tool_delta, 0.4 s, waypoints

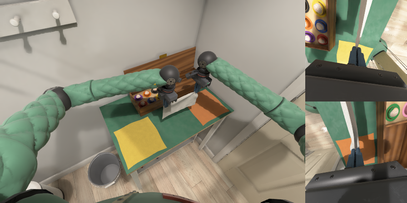R 264 600 581, 0 100 0, -50 0 87, 2. L 71 600 472, 0 100 0, 50 0 -87, 2. Base. Head 2 50. Camera 813, 0 77 64, 100 0 0

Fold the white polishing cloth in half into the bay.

R485505497499500500498 L514496498500500500499 B500500500
